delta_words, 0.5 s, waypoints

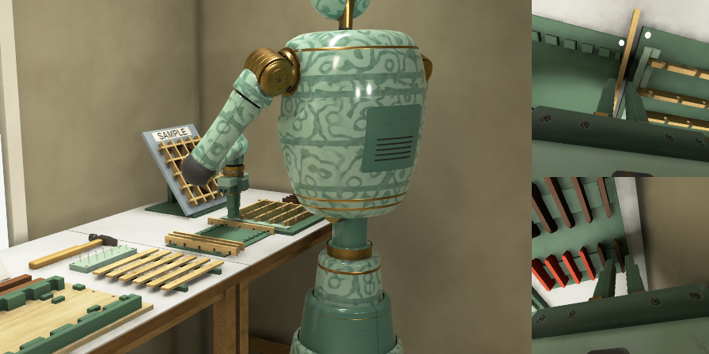R 229 523 2416, 4 100 8, 49 -9 86, 16. L -98 527 2059, 0 100 0, 51 0 86, 16. Base. Camera 569, 0 20 98, 100 0 0

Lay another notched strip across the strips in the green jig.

R right 0 L left 1 down 20 tipnear 1 B500500500
